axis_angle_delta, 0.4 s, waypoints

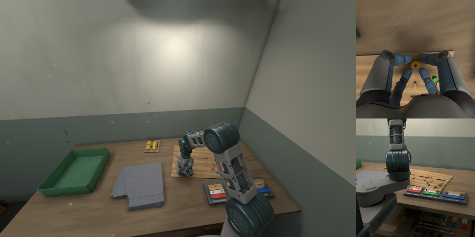R 530 44 29, 0 0 -100, 84 54 0, 33, tips 0 -26 157, 27 0 158, 0 26 158, -26 0 157. Base. Camera 29 152 772, 85 -10 -52, -12 -99 0

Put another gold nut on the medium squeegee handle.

position: 0.0 0.0 -0.3; gripper: 2.8; thumb: 0.0 0.4 0.1; index: -0.6 0.0 0.0; middle: 0.0 -0.5 0.0; ring: 0.4 0.0 0.1
base: 0.0 0.0 0.0
